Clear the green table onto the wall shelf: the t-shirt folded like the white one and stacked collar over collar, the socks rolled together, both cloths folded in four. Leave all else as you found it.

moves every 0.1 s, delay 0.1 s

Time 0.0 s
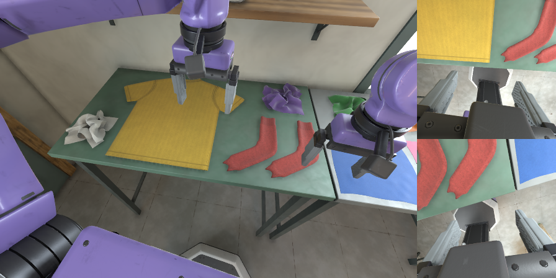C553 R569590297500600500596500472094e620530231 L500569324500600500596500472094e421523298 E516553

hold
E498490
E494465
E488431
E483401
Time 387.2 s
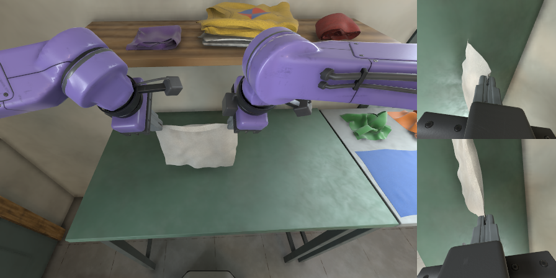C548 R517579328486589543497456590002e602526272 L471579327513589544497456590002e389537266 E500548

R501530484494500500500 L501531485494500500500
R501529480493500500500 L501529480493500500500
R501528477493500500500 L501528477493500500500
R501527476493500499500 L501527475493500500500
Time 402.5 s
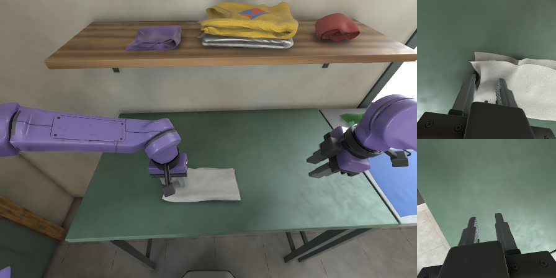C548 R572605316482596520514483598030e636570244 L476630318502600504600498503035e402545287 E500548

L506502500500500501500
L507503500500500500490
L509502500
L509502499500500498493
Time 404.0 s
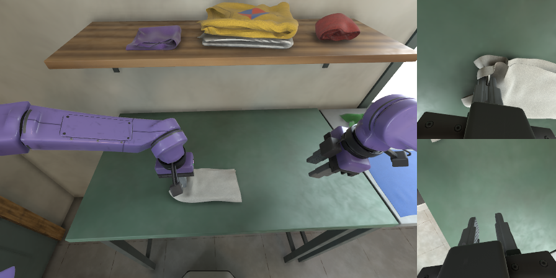C548 R572605316482596520514483598030e636570244 L482630318506600503600494503004e404546289 E500548

L501488500502500500500
L503481500504500502495
L507475499504500504500
L513474499504500507500
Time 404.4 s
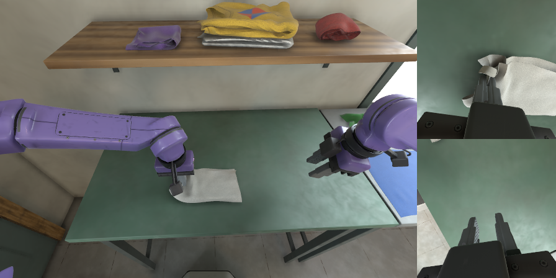C548 R572605316482596520514483598030e636569243 L482625318504600506600496503003e405543288 E500548

L520475499503500509500
L526478500502500511500
L530482500502500511500
L532488499501501511500
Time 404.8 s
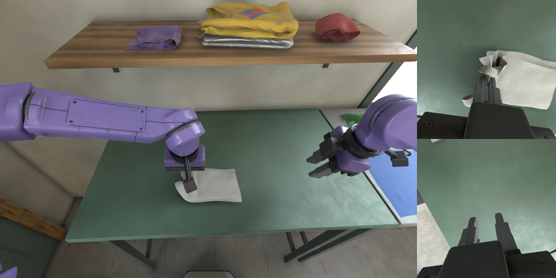C548 R572605316482596520514483598030e636569244 L489618318494599509600506503003e416537290 E500548

L533494499501501511500
L533500499501500512500
L534504499501500512500
L533507499500500512500
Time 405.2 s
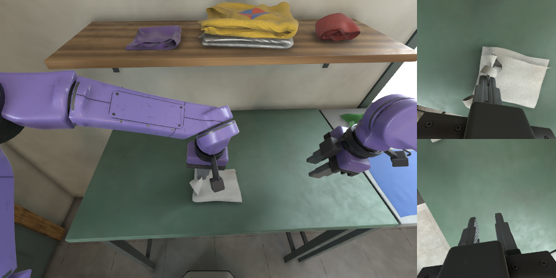C548 R572605316482596520514483598030e636569244 L498617317483598510599517503003e429534292 E500548

L532509499500500512500
L529513499499500511500
L526517499499500510500
L522519499499500509500
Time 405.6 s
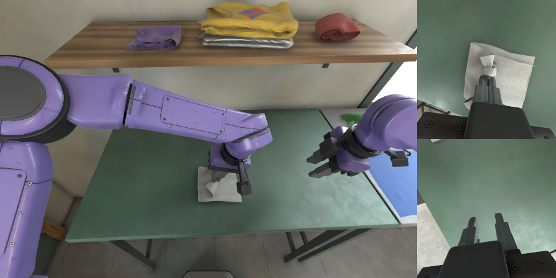C548 R572605316482596520514483598030e636569244 L509620317469595509595531503003e450536294 E500548

L517519499499500507500
L511514499
hold
L502503500500500501500
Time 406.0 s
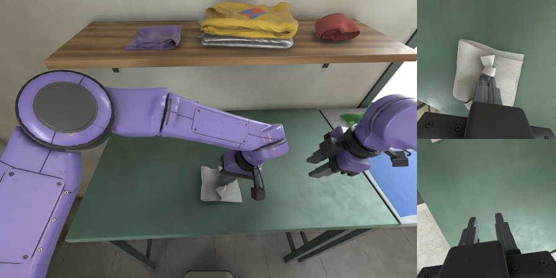C549 R572605316482596520514483598030e636569244 L513625317463593508593537503003e459540294 E500548

hold
hold
hold
L502499500500500501500
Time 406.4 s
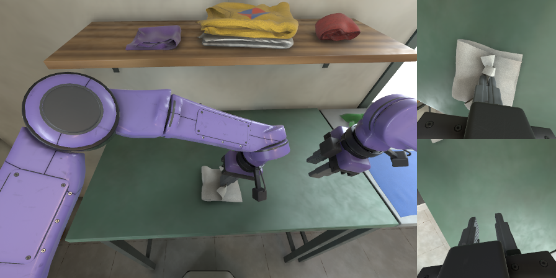C548 R572605316482596520514483598030e636569244 L513625317463592508593537503003e459540294 E500548

L505499500500499502519
L510499501500499500500
L513499501500500496512
L514500501500500492500
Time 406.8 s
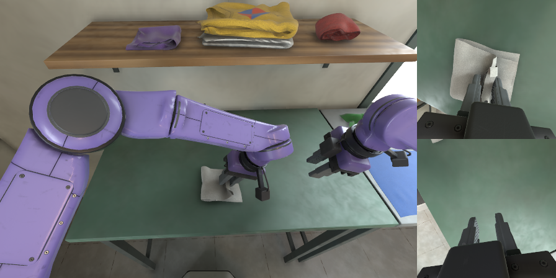C548 R572605316482596520514483598030e636570244 L516625317463592507593537503026e462541294 E500548

L513500501500500489500
L515501501500500486500
L518502500500500485500
L520502500500500485500
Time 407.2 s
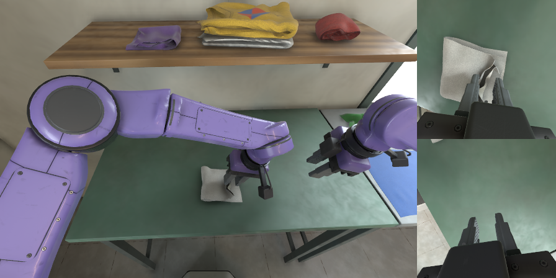C548 R572605316482596520514483598030e636570243 L520626318475597508597525503026e458543296 E500548

L521500500501500486500
L518491501501500488500
L512482500500500490494
L499472500500500493500
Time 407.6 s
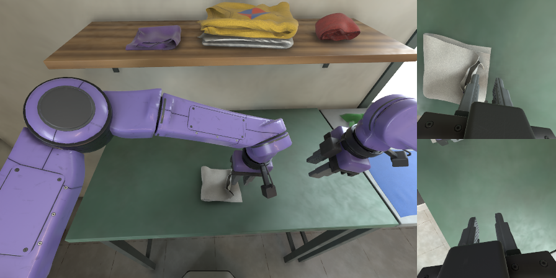C549 R572605316482596520514483598030e636570243 L526624318488599508599512503020e454544297 E500548

L486467500500500495496
L470470501500500496500
L460477501500500497500
L466487501
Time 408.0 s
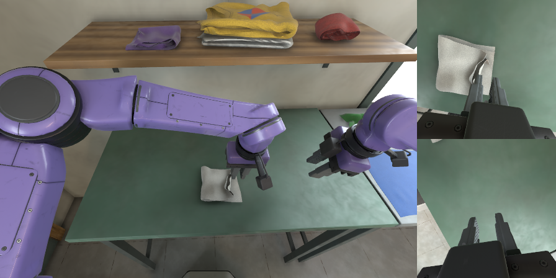C548 R572605316482596520514483598030e636570244 L520615318493599508600506503016e444539296 E500548

L478494501500500499500
hold
hold
hold
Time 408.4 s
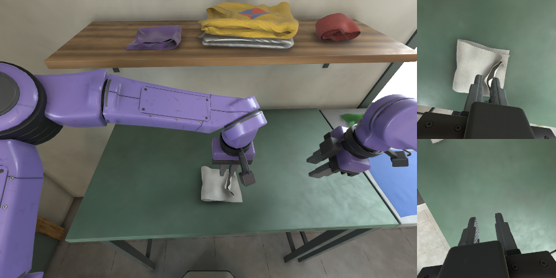C548 R572605316482596520514483598030e636570243 L514613318495599509600505503016e438538295 E500548

hold
hold
hold
L488504499498500499500
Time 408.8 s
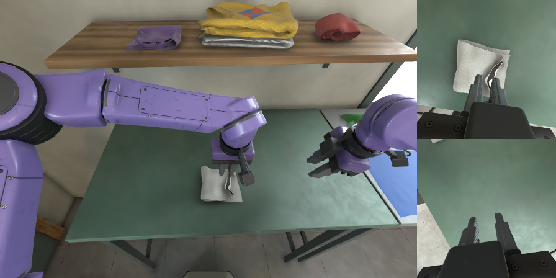C548 R572605316482596520514483598030e636569244 L514613318494599508600505503016e438538295 E500548

L477508499496500497500
L471513499495500496500e467507500
L473517499494500495500e470509501
L482521499e479510502
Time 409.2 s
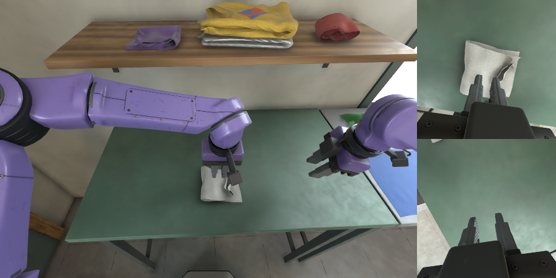C549 R572605316482596520514483598030e636570243 L507616318498600504600502503016e430540296 E500548

L491524499497500498500
L497529499
L499531500
L499524500
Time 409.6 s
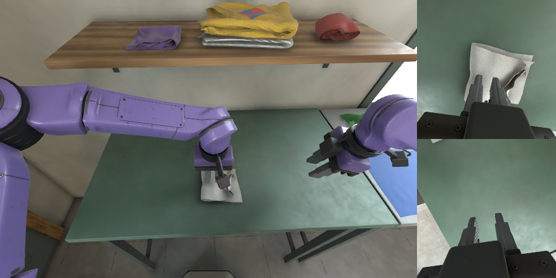C548 R572605316482596520514483598030e636570244 L505623318500600502600500503016e427543297 E500548

L499514500
L500506500500500500497
L500502500500500500496
L500501500500500500493
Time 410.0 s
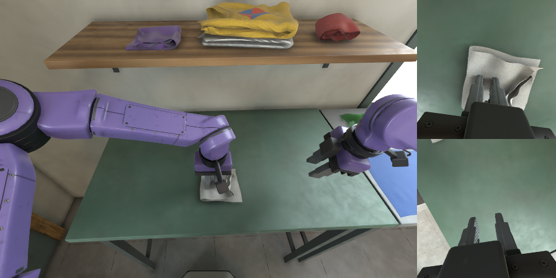C548 R572605316482596520514483598030e636570244 L505628318500600501600500503012e428546298 E500548

hold
L500500500500500500509
hold
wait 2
L500502500
